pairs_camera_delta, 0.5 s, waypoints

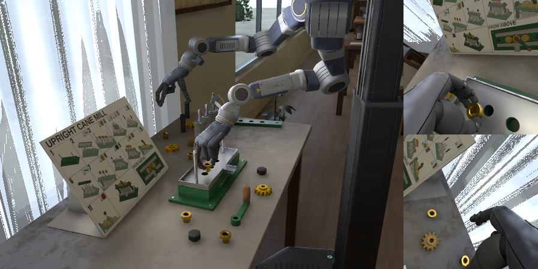R -109 -131 1482, 3 93 38, -96 14 -26, 96, tips 15 -12 123, 23 104 125, 7 106 126, -10 40 66, -21 39 59. L 17 91 1179, 3 93 37, 86 -22 47, 22, tips 14 -28 124, 24 -64 125, 6 -64 126, -10 -43 56, -22 -42 51. Base. Camera 622, -3 -93 -37

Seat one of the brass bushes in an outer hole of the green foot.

R: position x=+0 y=+0 z=+0 thumb thumb_x=+0 thumb_y=+0 thumb_z=+1 index index_x=+0 index_y=+2 index_z=+0 middle middle_x=+0 middle_y=+0 middle_z=+0 ring ring_x=+0 ring_y=+0 ring_z=+0 little little_x=+0 little_y=+0 little_z=+0 | L: position x=-7 y=+10 z=+16 rotation rx=-0.4 ry=-0.2 rz=+0.5 grip=-15 thumb thumb_x=+1 thumb_y=-18 thumb_z=-6 index index_x=-2 index_y=+10 index_z=-3 middle middle_x=+0 middle_y=+9 middle_z=-4 ring ring_x=+0 ring_y=+0 ring_z=+0 little little_x=+0 little_y=+0 little_z=+0 | base forward=+0 left=+0 turn_left=+0.0
